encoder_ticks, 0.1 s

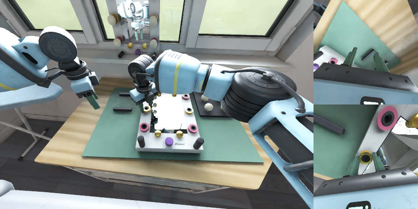R joints 125 -5 -96 63 -86 86 26, 550 78 68, 0 -1 -100, 67 -75 0, 39. L joints 127 54 -82 108 96 -99 -4, 498 272 154, 0 -1 -100, 85 53 0, 50. Torso joints 318. Base. Camera 221 5 457, 67 5 -74, 7 -100 0
3467,1992,959,2768,1071,3026,2347,39,3490,2661,1110,3276,3136,920,2007,50,318,0,0,2048

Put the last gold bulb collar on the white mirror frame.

3461,1991,956,2768,1067,3021,2347,32,3490,2661,1110,3276,3136,920,2007,50,318,0,0,2048
